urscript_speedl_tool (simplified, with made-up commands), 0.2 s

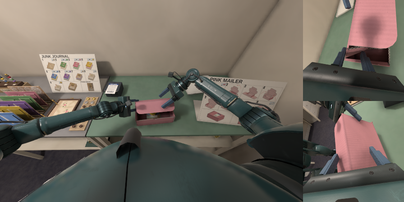R 64 453 381, -70 68 -20, -8 20 98, 92. L -91 500 385, 60 57 56, 6 66 -75, 43. Base. Head -9 50. Camera 627, 0 77 64, 100 0 0

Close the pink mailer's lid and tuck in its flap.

right: speedl(in_tool([-0.003, 0.000, 0.001, 0.01, 0.01, 0.00]), a=5)
right: rq_move(42)
left: speedl(in_tool([0.000, 0.000, 0.000, 0.00, 0.00, 0.00]), a=5)
left: rq_move(157)
set_base([0.000, 0.000, 0.00])
set_head([0.00, 0.00])
